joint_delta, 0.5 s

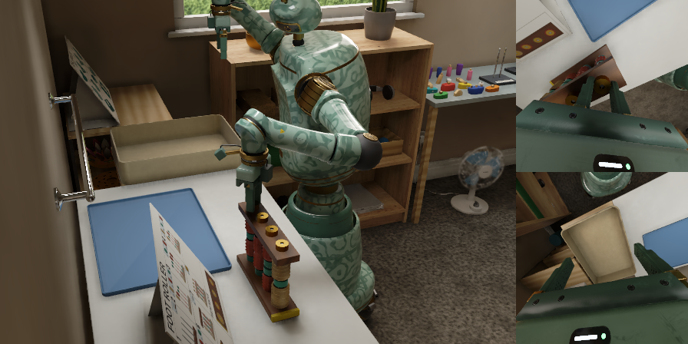R joints 143 31 -82 110 -94 129 -140, 351 -101 411, 1 0 -100, -1 100 0, 110. L joints 132 104 -103 109 139 -135 -156, 340 550 197, 0 0 -100, -54 -84 0, 29. Torso joints 235. Base. Camera 522 1743 933, -14 -87 -47, -99 16 1

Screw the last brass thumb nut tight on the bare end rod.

L500501499501500500494514 B500500500
